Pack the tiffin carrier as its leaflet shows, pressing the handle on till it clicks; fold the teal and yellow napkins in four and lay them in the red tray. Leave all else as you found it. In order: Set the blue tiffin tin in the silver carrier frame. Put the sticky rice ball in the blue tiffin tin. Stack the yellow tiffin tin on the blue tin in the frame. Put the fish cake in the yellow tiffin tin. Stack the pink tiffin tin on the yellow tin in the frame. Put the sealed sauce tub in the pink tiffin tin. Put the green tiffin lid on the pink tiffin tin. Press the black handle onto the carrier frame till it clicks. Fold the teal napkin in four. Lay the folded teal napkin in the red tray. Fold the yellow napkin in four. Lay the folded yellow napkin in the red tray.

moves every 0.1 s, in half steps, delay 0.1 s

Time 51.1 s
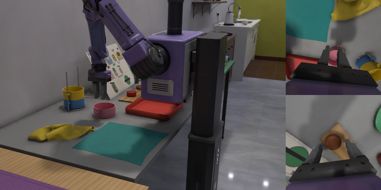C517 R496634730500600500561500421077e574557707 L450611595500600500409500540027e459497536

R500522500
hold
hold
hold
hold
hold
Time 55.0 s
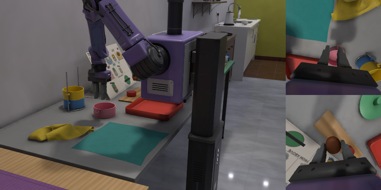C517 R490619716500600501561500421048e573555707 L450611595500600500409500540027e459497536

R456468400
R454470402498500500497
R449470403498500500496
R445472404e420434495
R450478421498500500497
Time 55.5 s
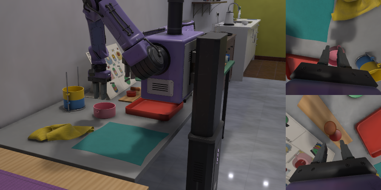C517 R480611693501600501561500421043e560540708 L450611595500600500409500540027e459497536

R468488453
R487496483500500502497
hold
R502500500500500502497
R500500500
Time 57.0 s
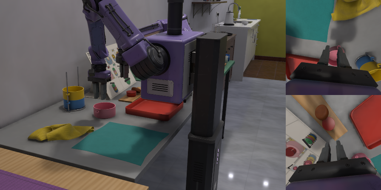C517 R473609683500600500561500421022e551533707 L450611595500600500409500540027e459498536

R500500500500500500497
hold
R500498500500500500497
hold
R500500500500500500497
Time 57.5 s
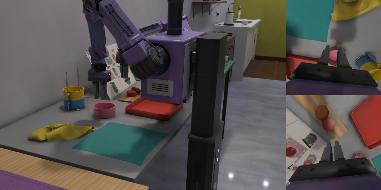C517 R473609683500600500561500421013e551533707 L450611595500600500409500540027e459498536

hold
R500500498500500500497
hold
R500500500500500500505
R505504507497496504500
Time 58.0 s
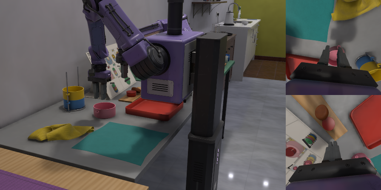C517 R473609683500600500561500421003e551533707 L450611595500600500409500540027e459498536

R511508516493492507513
R521512530486488511500
R529516542481484515512
R533520549478480518500
R533520551478478520512
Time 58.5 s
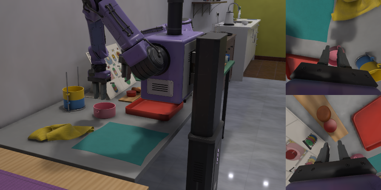C517 R476611687494600492566498425030e561541709 L450611595500600500409500540027e459498536

R533520549478480520500
R533520549478480518512
R533520549478480518500
R533518549478478518512
R535518550478478520500
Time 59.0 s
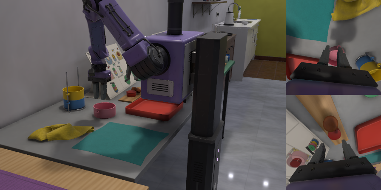C517 R484615699482594472578496438054e577560705 L450611595500600500409500540027e459498536

R535520550478480520511
R531526543478480518500
R526534536481482517500
R513538517486486511500
R501540496493492507500
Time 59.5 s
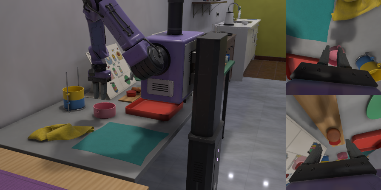C517 R492621709475584453588499452077e582567702 L451611595500600500409500540027e459498536

R493534484
R493526482
R496516491
R499508496
hold
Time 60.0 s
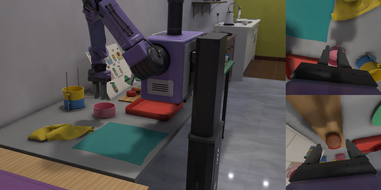C517 R491628708474582449589500455077e581566703 L450611595500600500409500540027e459498536

hold
R499504496
R495510493
R492518488
R491524484
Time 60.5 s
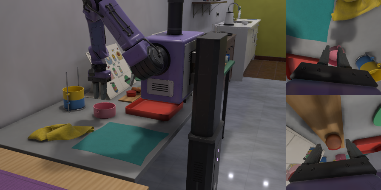C517 R491630706474582449589500455077e580565704 L450611595500600500409500540027e459498536

R491528482
R491528482
R493524484
R494516489
R497508493500502502500
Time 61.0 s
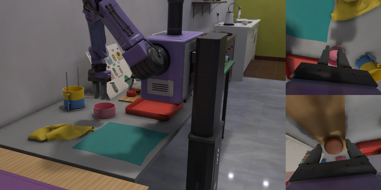C517 R489635703474582449589500455077e578563705 L450611595500600500409500540027e459498536

hold
hold
R500500500
hold
R500500500500500500497
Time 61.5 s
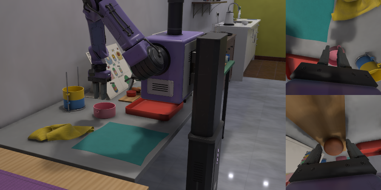C517 R489636702473582449589500454077e578563705 L450611595500600500409500540027e459498536

R500500500500500500496
R500500500500500500497
hold
R500500500500500500497
hold
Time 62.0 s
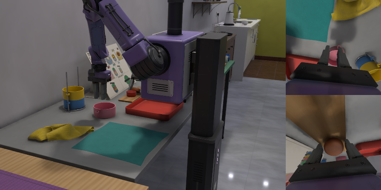C517 R489636703473582449589500454068e578563705 L450611595500600500409500540027e459498536

R500500500500500500497
hold
R500498500500500500497
hold
R500500500500500500497
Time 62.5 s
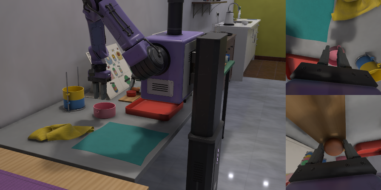C517 R489636703473582449589500454062e578563705 L450611595500600500409500540027e459498536

hold
R500500500500500500497
hold
R500498500500500500497
hold
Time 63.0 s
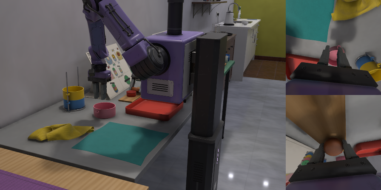C517 R489636703473582449589500454056e578563705 L450611595500600500409500540027e459498536

hold
R500500498500500500497
hold
hold
R500500500500500500497
hold
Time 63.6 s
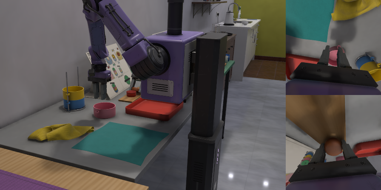C517 R489636702473582449589500454052e578563705 L450611595500600500409500540027e459498536

R500498500
R500494502
R501490504500500500497
R503484507500500500496
R505480507502500498508
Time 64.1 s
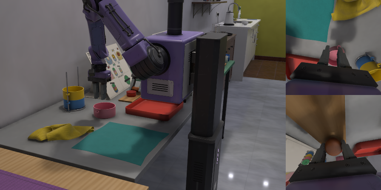C517 R489635703473582449589500454049e578563705 L450611595500600500409500540027e459498536

R506478509509502494508
R508478514515506487500
R507480516522510482500
R506484513527510479500
R506488511524508480500
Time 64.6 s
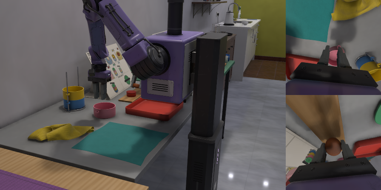C517 R490630706478588459587498450047e580565704 L450611595500600500409500540027e459498536

R504492509519506485500
R503494505512504492500
R502498502
hold
hold
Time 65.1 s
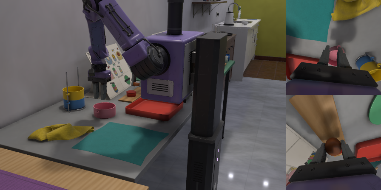C517 R491629708485594470585497447047e580563704 L450611595500600500409500540027e459498536

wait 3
R498492491503506496500
R493482482507512493500
R487468471514520489500
R481458464519524485500
R477452459522526482500
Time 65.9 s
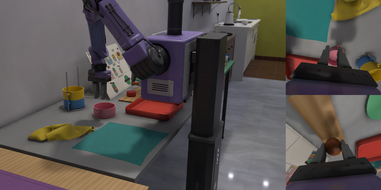C517 R490626705486596475581496441047e579562704 L450611595500600500409500540027e459498536

R476450457522528482500
R471452450521526484500
R465454447519524485500
R458460441514518489500
R453466438510514492500
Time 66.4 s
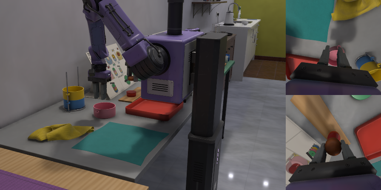C517 R484616695496600494566498425047e568550708 L450611595500600500409500540027e459498536

R447474437505508495500
R443478436502506498500
R439480433500502500500
R438482433
R438482433
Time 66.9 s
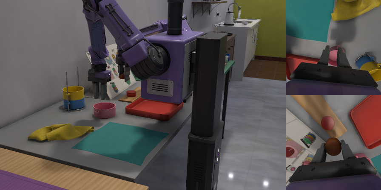C517 R472609680500600500561500420047e548532707 L450611595500600500409500540027e459498536

R437482435e420468472
R438482433e422474469
R438484433e425478465
R438484433e426480461
R437482435e429482458
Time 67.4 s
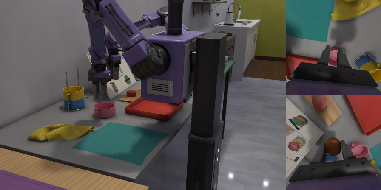C517 R458606664501600500561500421047e529524700 L450611595500600500409500540027e459498536

R434482439e431486456
R434484442e431492454
R430486450e435498455
R426490459e438504453
R424492471e441510456
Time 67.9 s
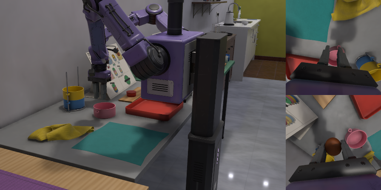C517 R443602650501600500561499421047e512521689 L450611595500600500409500540027e459498536

R423494479e443516456
R423494489e449520460
R423498499e451526460
R422498503e453530460
R424500506
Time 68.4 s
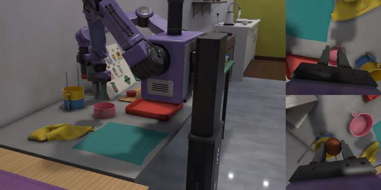C517 R425601645501600499561499421047e499525679 L450611595500600500409500540027e459498536

R426502506
R431510507
R452524507
R474540507
R491550506
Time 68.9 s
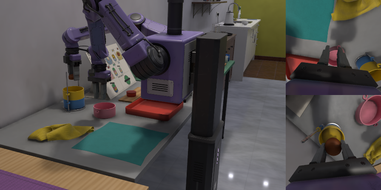C517 R410603646501600499561499421047e489533668 L450611595500600500409500540027e459497536

R497554504
R500554502
R500554502e495532505
R500554502
R500552502
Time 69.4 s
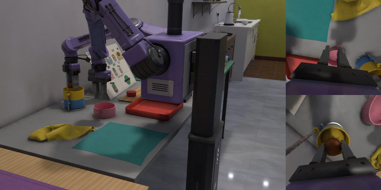C517 R408615646500600499561499421047e487539667 L450611595500600500409500540027e459497536

R502544500
R502532500
R500518498
R500506500
hold
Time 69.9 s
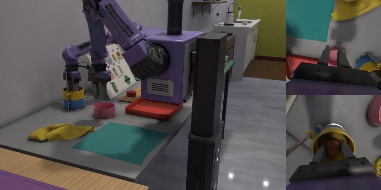C517 R408624646500600499561499421047e486544667 L450611595500600500409500540027e459498536

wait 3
R500500500
R500502500
R500504500
R500506500
R500506500
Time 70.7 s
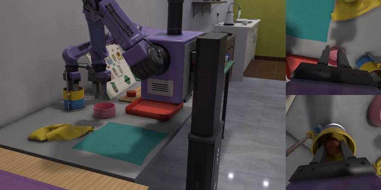C517 R408625646500600499561499421047e486544667 L450611595500600500409500540027e459498536

R500506500
R500506500
R502506500
R502506500
R500500500
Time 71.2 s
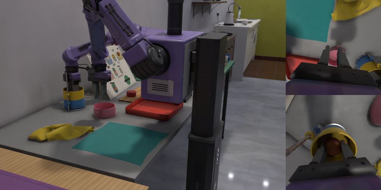C517 R408626647500600500561500421047e486545667 L450611595500600500409500540027e459498536

hold
hold
hold
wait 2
R502500500500500500517
hold
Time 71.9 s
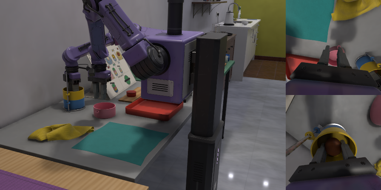C517 R408626647500600499561500421047e485545667 L450611595500600500409500540027e459498536

hold
R500500500
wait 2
R500484500
R500464500
R500436500
